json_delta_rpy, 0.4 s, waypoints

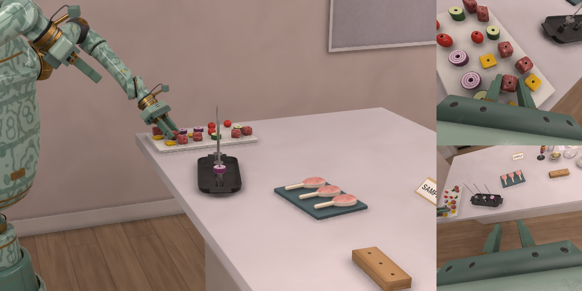R 524 -125 391, 48 52 -70, 74 -68 1, 34. L 360 546 36, 71 0 -70, -1 -100 -1, 31. Base. Camera 1447 -1416 734, -40 86 -32, 91 42 -1

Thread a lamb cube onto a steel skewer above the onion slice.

{"right": {"position": {"x": 0.3, "y": 0.0, "z": -0.1}}, "left": {"position": {"x": 2.1, "y": -1.7, "z": 25.0}, "rotation": {"roll": 0.0, "pitch": 0.0, "yaw": 0.2}, "grip": 0.25}}
